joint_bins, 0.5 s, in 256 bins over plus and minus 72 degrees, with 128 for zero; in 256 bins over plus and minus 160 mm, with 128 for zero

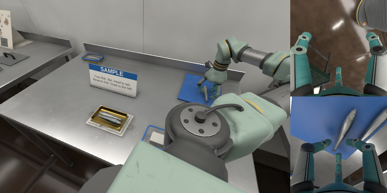R joints 87 134 -94 98 -119 100 -75, 11 -686 49, 0 1 -100, -99 -13 0, 44, tips 0 -30 147, 26 15 146, -26 15 146. L joints 108 22 68 110 27 121 91, 164 586 233, 0 0 -100, 0 -100 0, 142, tips 0 82 147, 71 -41 147, -71 -41 147. Torso joints 343. Base. Head -62 44. Camera 60 -74 522, 34 -64 -69, -88 -47 0

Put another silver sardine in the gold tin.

130 128 128 127 126 129 126 79 128 128 128 128 128 128 128 128 128 128 128 128 128 128 128 128 255 128 128 128 128 128 128 128 128 128 129 128 128 128 128 128
